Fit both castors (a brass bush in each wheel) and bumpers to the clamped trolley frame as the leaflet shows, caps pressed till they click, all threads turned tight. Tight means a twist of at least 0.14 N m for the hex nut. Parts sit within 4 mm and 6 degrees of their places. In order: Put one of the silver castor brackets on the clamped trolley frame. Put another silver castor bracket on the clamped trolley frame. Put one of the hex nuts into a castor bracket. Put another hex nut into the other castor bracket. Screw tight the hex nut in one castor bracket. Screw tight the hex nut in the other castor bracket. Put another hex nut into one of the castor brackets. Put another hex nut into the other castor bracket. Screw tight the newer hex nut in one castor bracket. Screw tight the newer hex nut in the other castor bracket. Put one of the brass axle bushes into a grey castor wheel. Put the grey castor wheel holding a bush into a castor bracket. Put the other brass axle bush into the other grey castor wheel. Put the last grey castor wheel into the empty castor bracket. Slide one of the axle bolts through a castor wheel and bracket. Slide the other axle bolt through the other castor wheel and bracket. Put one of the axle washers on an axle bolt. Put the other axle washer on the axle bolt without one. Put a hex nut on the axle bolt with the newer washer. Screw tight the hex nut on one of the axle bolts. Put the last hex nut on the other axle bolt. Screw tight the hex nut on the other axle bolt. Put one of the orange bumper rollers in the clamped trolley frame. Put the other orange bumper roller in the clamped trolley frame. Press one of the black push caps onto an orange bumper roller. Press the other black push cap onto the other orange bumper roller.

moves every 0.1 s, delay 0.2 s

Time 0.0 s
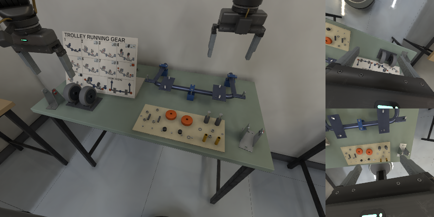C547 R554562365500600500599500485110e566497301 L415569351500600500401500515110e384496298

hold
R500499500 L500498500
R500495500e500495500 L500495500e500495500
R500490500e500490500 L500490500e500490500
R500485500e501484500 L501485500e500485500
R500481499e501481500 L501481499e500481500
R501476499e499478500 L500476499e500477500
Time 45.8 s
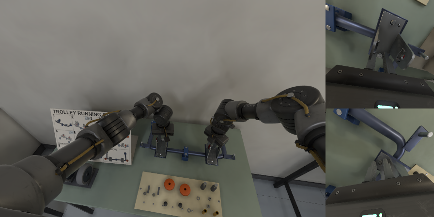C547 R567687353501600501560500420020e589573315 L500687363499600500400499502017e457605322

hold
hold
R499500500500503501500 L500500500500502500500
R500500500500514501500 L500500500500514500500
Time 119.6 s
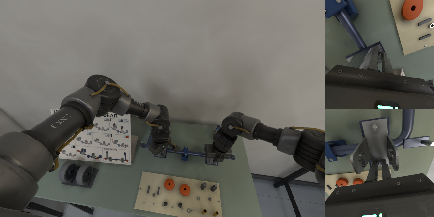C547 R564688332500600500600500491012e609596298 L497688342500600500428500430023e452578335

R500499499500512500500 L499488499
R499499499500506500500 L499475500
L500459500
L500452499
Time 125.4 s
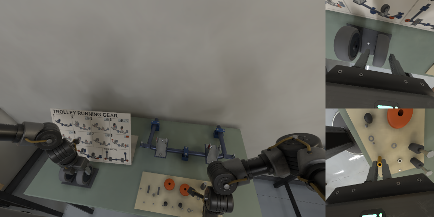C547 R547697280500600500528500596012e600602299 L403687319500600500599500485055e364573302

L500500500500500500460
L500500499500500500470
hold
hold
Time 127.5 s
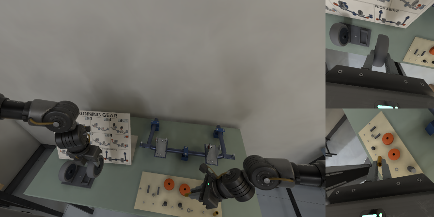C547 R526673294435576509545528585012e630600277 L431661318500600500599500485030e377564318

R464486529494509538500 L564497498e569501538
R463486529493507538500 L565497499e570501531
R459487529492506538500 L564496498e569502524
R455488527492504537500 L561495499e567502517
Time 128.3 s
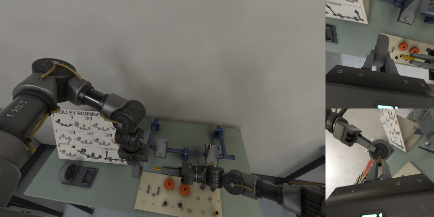C547 R496664314401502515512570570012e609625270 L477659317499600500599501484030e427565338

hold
hold
hold
hold
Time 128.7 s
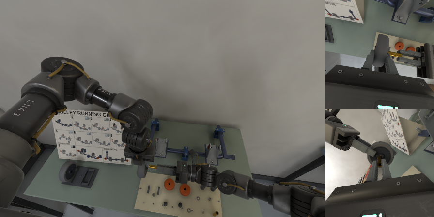C547 R494664314401500516511571570012e607626271 L479659317500600500599500484030e429565339

R499501499499504496500 L500499499
R497501499499508492500
R496500499499508491500
R496500500499505494500
R495500500
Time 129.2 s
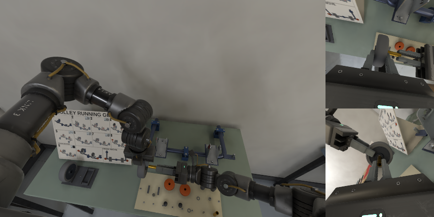C547 R493664314403507522520570568012e609626269 L479659317500600500599500484030e429565339

R494500500
hold
R498499499
hold
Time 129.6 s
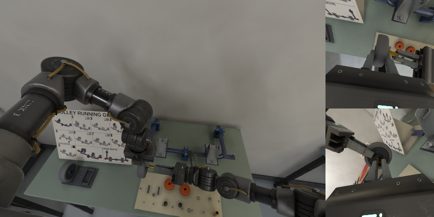C547 R492664314404511525525570567012e608627269 L479659317499600500599501484030e429565339

R498498498
R498498498
R497498498
R497498499500499502500
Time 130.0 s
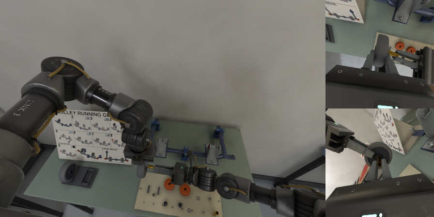C547 R491664314404511525525570567012e608627269 L479659317499600500599501484030e429565339

R496499500501497503500
R495500502501495505500
R494501503501494506500
R492502503501494506500
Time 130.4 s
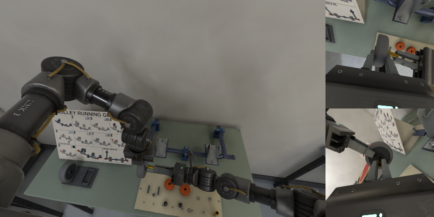C547 R491664314403509523522570568012e607627270 L478659317498600501599502484030e430565339

R491501503501495505500
hold
hold
hold
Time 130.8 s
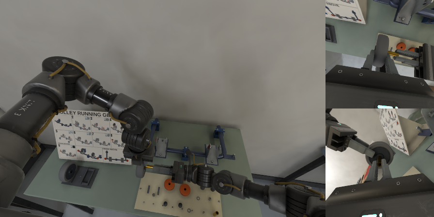C547 R490665315401501516512571570012e604627271 L477659317497600501599503485030e430565339

R496498500
R498499500
R501499500
R503499499
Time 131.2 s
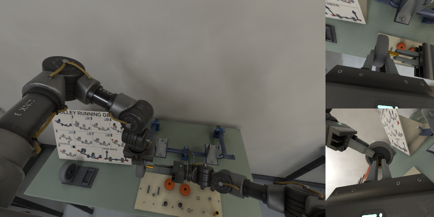C547 R491665315401501516512571570012e604627271 L478659317497600501599503485030e430565339

R506499499
R507499499
R508499499
R507499499
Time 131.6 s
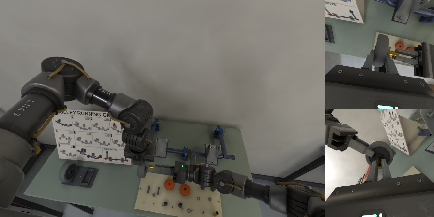C547 R493665315401501516512571570012e606627271 L479659317500600500599500484030e429565339

hold
hold
hold
R498501500501495504500
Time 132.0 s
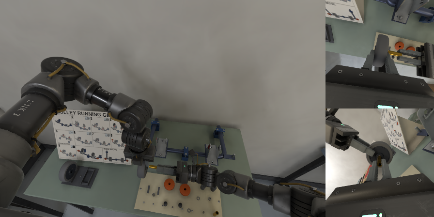C547 R494664314401501516512571570012e607626270 L479659317500600500599500484030e429565339

R497501501501491507500
R495501502501491507500
R495501502501494505500
R494500501
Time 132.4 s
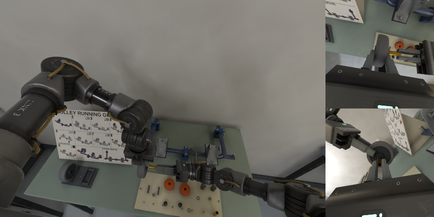C547 R493665315400494507501570571012e602627273 L479659317500600500599500484030e429565339

R495500500500499501500
R496500500
hold
R499501502
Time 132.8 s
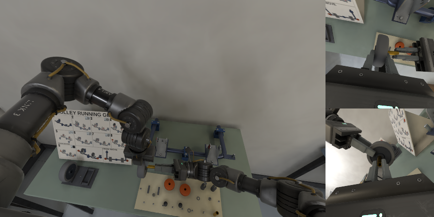C547 R492665315400492504497570571012e599627275 L479659317499600500599501484030e429565339

R499501502
R499501502
R499501501
R499500501500501499500
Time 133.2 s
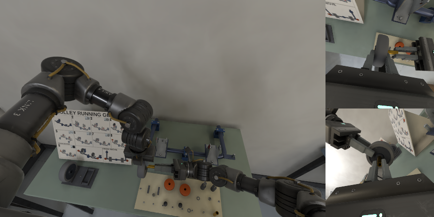C547 R491665316400492504497570571012e599627275 L479659317500600501599501484030e429565339

R498500500500503497500
R496499500499505495500
R495498499499507494500
R495497498499507494500
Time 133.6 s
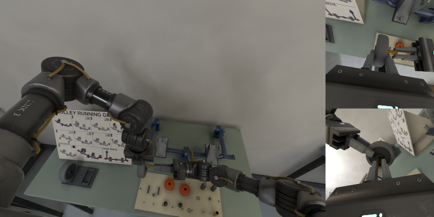C547 R490665316400495507501570571012e600627274 L479659317499600501599501485030e429565339

R495497498500505495500
R497498499500503497500
hold
hold
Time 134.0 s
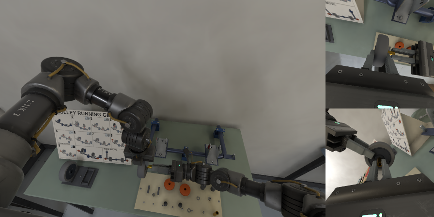C547 R488664315401502514511570570012e602627273 L479659317500600500599500484030e429565339

hold
R496500501
R492500501
R489500502
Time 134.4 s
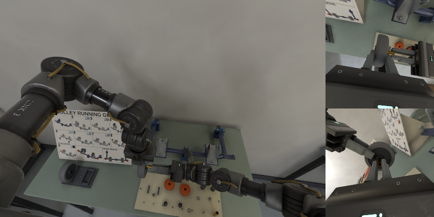C547 R488664315401502514511571570012e602628272 L479659317500600500599500484030e429565339

R490499502
R493499501
R498499500500500500510
R500500500500500500507
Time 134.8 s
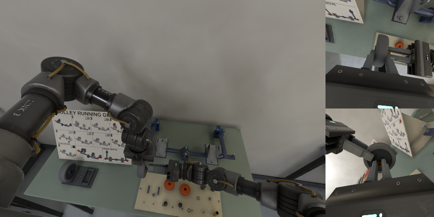C547 R485664316401502514511571570012e599628273 L479659317500600501599500484030e429565339

Re500498503
R500500500
R501500499
R507500498
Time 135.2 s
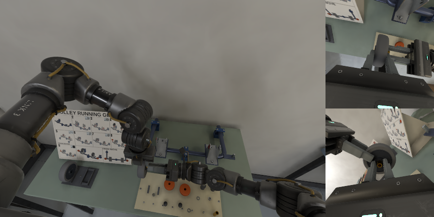C547 R484664316401502514511571570019e599628274 L479659317500600500599500484030e429565339

R512500498
R511500498
hold
hold
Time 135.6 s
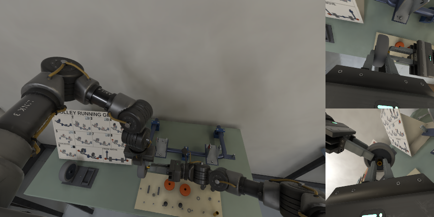C547 R488664316401502514512571570019e602627273 L479659317500600500599500484030e429565339

R499500500500500500480
hold
hold
hold
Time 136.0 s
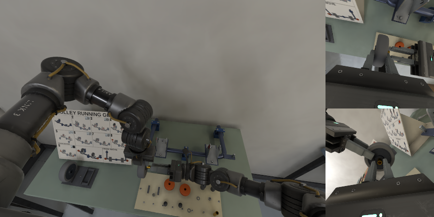C547 R488664315401502514511571570008e602627273 L479659317500600500599500484030e429565339

hold
R497500500
R494500500
R492500501
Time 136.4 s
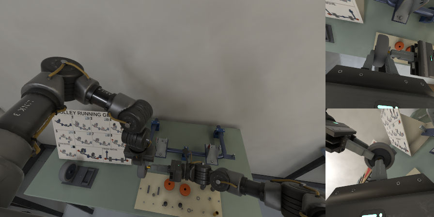C547 R488664315401502514511571570000e602627273 L479659317500600500599500484030e429565339

R492500501
R494500501
R496500500
hold
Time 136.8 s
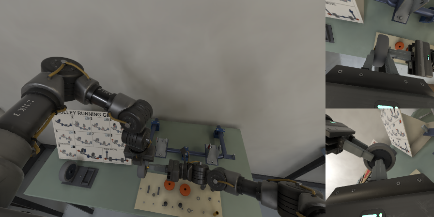C547 R485664316401502514511571570000e599628274 L479659317500600500599500484030e429565339

hold
hold
R506500499 L506494509e504488502
R514500497 L512489520e510476503
R530501494501500496500 L519480532e513469503
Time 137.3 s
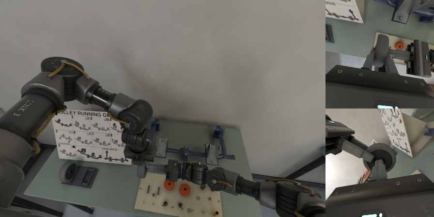C547 R485664316401502514511571570000e600628274 L480658317500600500599500484030e430564339

R544502489503499491500e541479495 L524474537
R554505482505499481500e553465497 L527470541
R555508477507498472526e554457499 L527471542
R554510472508496466500 L527476543
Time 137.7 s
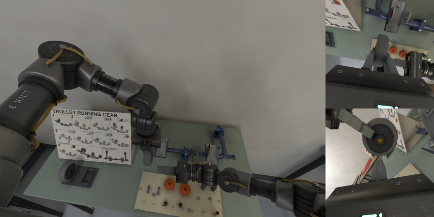C547 R500665312402514514520566572000e614621272 L488649331500600500599500484030e435553339

R551510471509493463500 L526482543501499500500
R549511470508492463500 L519499532
R549511471507491463500 L511513518
R549511470505489463500 L503516506
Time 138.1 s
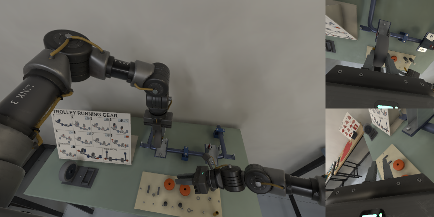C547 R520670301418556512541543581026e631604272 L498643347499600500599501485030e444548339

R548511470504488463500e500469526 L500507502
R548512470502487463500e488473535
R548514470501486464500e475479542
R547518472500485464500e459487550
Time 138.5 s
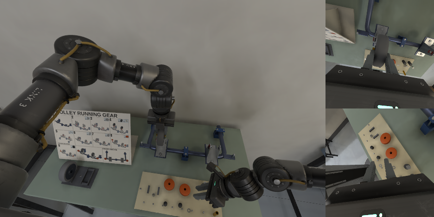C547 R540674289452588507543517589026e633593280 L499647349499600501599501485030e446551339

R545523474499486465500
R534526483498490473500
R521527490498493483500
R509519494499497492500
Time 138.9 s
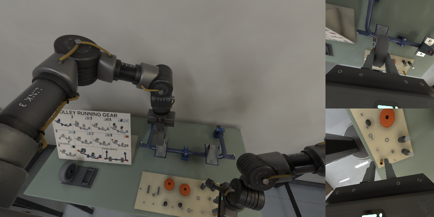C547 R556682279492600501530501595026e617590295 L499647349499600501599501485030e446551339

R504509496
hold
hold
hold
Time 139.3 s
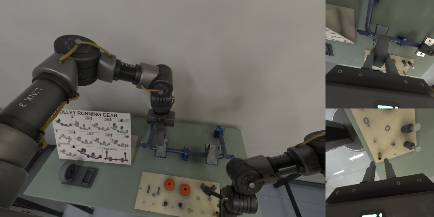C547 R559687278499600500528500596026e614594296 L499647349499600501599501485030e445551339

hold
hold
R499500500
hold
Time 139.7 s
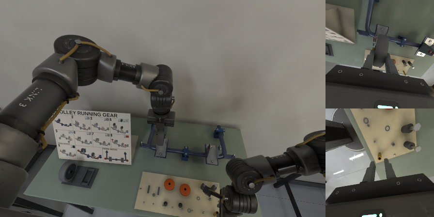C547 R559687278499600500528500596026e614593296 L499647349499600500599501485030e446551339

hold
R499499500
hold
hold
R500507499500500499500 L501501504
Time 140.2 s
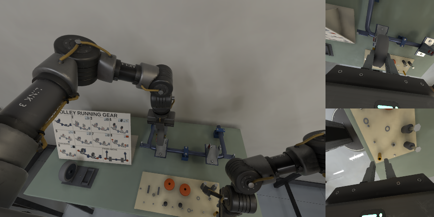C547 R559687278499600500528500596026e613593297 L499647349499600501599501485030e446551339

R501513499 L501504508
R501519499 L501511509
R501520500 L500516507
R500518500 L500519504
